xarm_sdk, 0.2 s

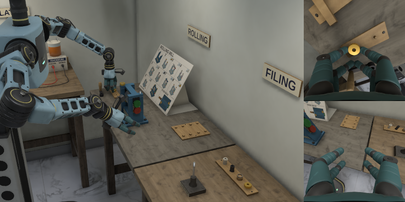R 461 -216 977, 66 38 -64, 50 -87 0, 47, tips 19 -31 131, 19 32 131, -19 31 131, -19 -31 131. L 394 507 825, 0 0 -100, -28 -96 0, 23, tips 18 18 131, 19 -20 131, -19 -7 127, -19 7 127. Base. Camera 386 -1447 1681, 12 89 -44, 99 -13 0
right.set_servo_cartesian([460.8, -216.5, 977.1, 180.0, -50.0, 30.0])
right.set_gripper_position(357)
right.move_thumb(18.6, -31.4, 130.8)
right.move_index(18.6, 31.7, 130.8)
right.move_middle(-18.6, 30.6, 131.1)
right.move_ring(-18.6, -30.8, 130.9)
left.set_servo_cartesian([393.9, 507.3, 825.4, 179.9, 0.0, -16.5])
left.set_gripper_position(173)
left.move_thumb(18.4, 18.5, 130.6)
left.move_index(18.6, -20.4, 130.8)
left.move_middle(-18.6, -7.1, 127.0)
left.move_ring(-18.6, 7.4, 126.8)
base.move(0.0, 0.0, 0.0)

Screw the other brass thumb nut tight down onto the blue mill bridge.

right.set_servo_cartesian([460.9, -216.5, 977.1, 180.1, -50.1, 29.9])
right.set_gripper_position(356)
right.move_thumb(18.7, -31.9, 130.8)
right.move_middle(-18.6, 30.9, 131.1)
right.move_ring(-18.6, -31.0, 130.9)
left.set_servo_cartesian([393.9, 507.2, 825.6, 179.9, 0.0, -16.5])
left.set_gripper_position(59)
left.move_thumb(18.4, 10.9, 128.9)
left.move_index(18.6, -7.9, 127.5)
left.move_middle(-18.6, -8.6, 127.8)
left.move_ring(-18.6, 8.9, 127.6)
base.move(0.0, 0.1, 0.0)
